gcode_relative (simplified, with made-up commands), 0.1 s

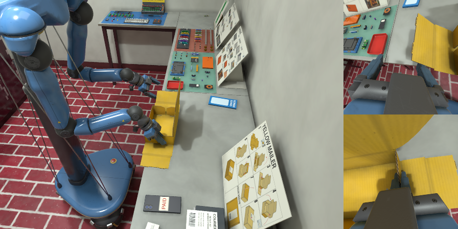R 516 -110 824, 58 0 -81, 0 -100 0, 6. L 427 265 874, 70 30 -64, 2 -91 -41, 94. Base. Camera 656 -957 1773, -8 74 -66, 99 11 0

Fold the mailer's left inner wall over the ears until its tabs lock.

T1 G91 G1 X0.0 Y0.0 Z0.0 A0.0 B0.0 C0.0 S0.0
T2 G91 G1 X0.1 Y-7.2 Z6.2 A0.0 B0.0 C0.0 S94.0
